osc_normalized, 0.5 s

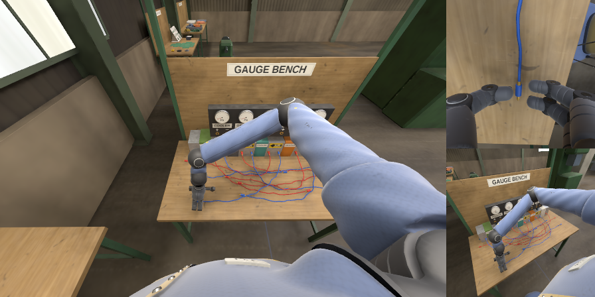R 523 77 33, 2 12 -99, -99 16 0, 23, tips 0 -24 158, 15 22 160, -15 22 160. Base. Camera 137 -15 882, 67 -9 -74, -14 -99 0

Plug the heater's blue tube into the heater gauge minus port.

[0.013, -0.007, -0.091, 0.013, -0.022, 0.000, 0.70, 0.000, 0.000, 0.000, 0.000, 0.000, 0.000, 0.000, 0.000, 0.000, 0.000, 0.000, 0.000]
